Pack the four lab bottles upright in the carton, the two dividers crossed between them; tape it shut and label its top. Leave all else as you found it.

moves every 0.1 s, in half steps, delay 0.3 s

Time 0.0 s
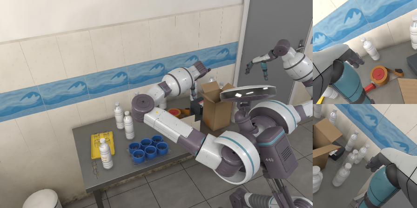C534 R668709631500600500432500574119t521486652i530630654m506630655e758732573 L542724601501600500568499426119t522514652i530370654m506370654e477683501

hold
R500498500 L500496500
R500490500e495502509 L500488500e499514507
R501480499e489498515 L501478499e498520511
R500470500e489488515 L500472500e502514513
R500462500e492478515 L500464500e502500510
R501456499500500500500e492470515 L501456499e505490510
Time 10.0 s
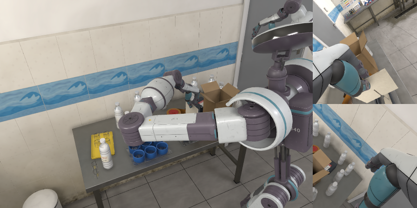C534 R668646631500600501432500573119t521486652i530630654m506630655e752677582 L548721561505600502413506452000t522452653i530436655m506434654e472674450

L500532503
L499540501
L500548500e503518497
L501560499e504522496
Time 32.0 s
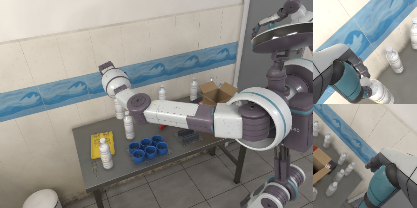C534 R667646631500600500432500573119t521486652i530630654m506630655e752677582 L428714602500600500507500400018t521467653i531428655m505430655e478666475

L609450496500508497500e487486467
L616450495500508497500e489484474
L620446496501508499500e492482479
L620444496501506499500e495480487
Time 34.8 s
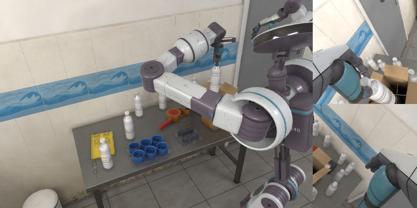C534 R668646631500600500432500573119t521486652i530630654m506630655e752677582 L592666598500600503475503403018t522467653i531427655m505430655e495638503

L499496499
hold
hold
hold
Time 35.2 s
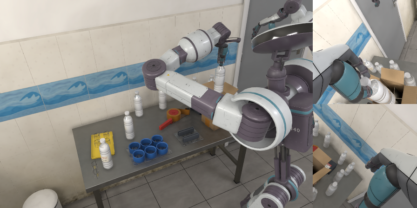C534 R668646631500600501432500573119t521486652i530630654m506630655e752677582 L595666598501600503474503404018t522467653i531428655m505430655e496638505

L503510500
L506524500500498500500
L506544500
L506554500499498501500
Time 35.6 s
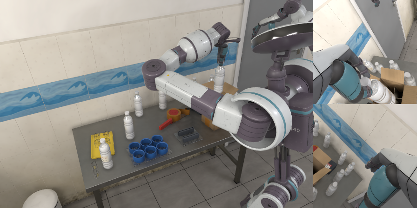C534 R668646631500600500432500573119t521486652i530630654m506630655e752677582 L595666598501600503474504404018t522467653i531428655m505430655e496638505

L503564497
L501562493e494532495
L498562487e488532489
L496556483e488530486
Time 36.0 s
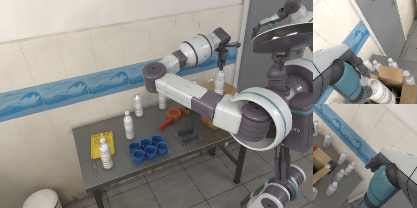C534 R668646631500600500432500573119t521486652i530630654m506630655e752677582 L596677598501600503475503403018t522467653i531428655m505430655e496644506

L495558482e488536486
L494552486e490532488
L495552490e492532490
L497550497e496532496
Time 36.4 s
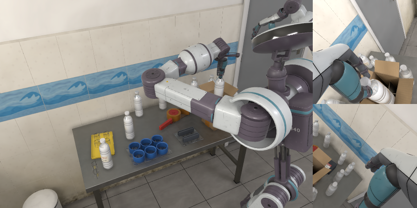C534 R668646631500600500432500573119t521486652i530630654m506630655e752677582 L596690595500600503475503403018t522467653i531428655m505430655e493652503

L500548503e500528497
L497550506e501530499
L494550513e501528499
L489566517t502470490m501507496e501538501
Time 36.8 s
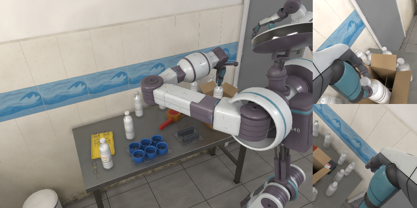C534 R668646631500600501432500573119t521486652i530630654m506630655e752677582 L595700593500600503475503403018t522467653i531428655m505430655e492657502

L485584522e501548501
L487584520e501546499
L488614513e501562493
R496506516 L495502514500500500500t499470493i498512496m500502501
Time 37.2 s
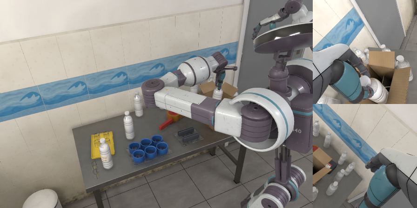C534 R668645629500600501432500573119t521486652i530630654m506630655e752677582 L595707595501600504474504403017t524470654i531431653m506435651e493662502

hold
hold
Lt501472492i499516494
hold
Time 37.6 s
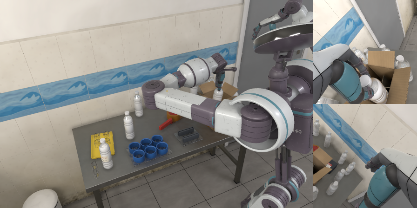C534 R668646630500600500432500573119t521486652i530630654m506630655e752678582 L595707596502600504474504403017t523468653i531429654m505434652e493663502

L500510497t502471491i499518493m501505498
hold
L497506503t502470490i498518492
L496504502
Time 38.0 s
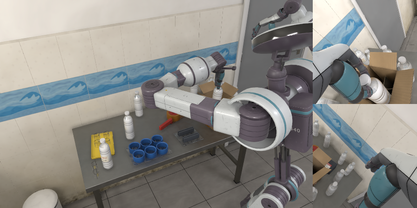C534 R668645630500600501432500573119t521486652i530630654m506630655e752677582 L595707596501600504474505403016t522468653i531429655m505434653e493662502

L497498500
L494494497
L490492496
L490494496e495490490
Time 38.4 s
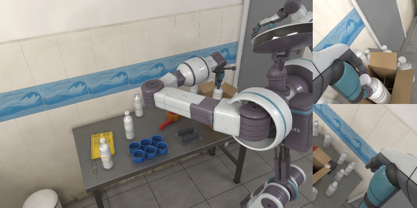C534 R668646631500600500432500573119t521486652i530630654m506630655e752677582 L594706597501600505474505403016t522467653i530428655m505434653e493662502

L494496497t503473492i500521492m501506497e497490494
hold
hold
hold
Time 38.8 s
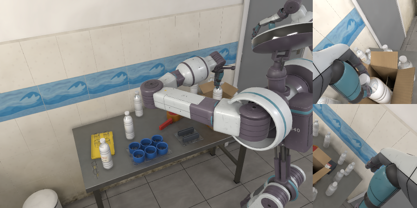C534 R668646631500600501432500573119t521486652i530630654m506630655e752677582 L593705596501600504474504403015t521465652i530427655m506434653e492661501

L500504500
L500514497
R499502499 L500518497t504474492i497522491m500504498
L500516497
